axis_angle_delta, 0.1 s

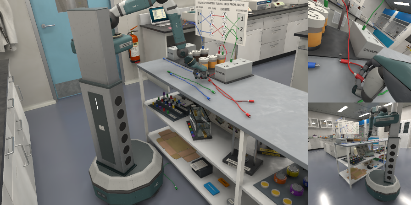R 381 -446 811, 15 6 -99, 36 -93 0, 3, tips 18 33 106, 18 59 107, 7 44 68. Base. Camera -1040 -1136 1437, 71 55 -44, 58 -81 -8

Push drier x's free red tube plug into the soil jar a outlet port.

position: 0.1 0.7 0.0; rotation: -0.24 0.51 0.82 11.5; gripper: 0.2; thumb: 0.0 0.1 -0.1; index: 0.0 -0.1 -0.1; middle: 0.0 0.0 0.0
base: 0.0 0.0 0.0
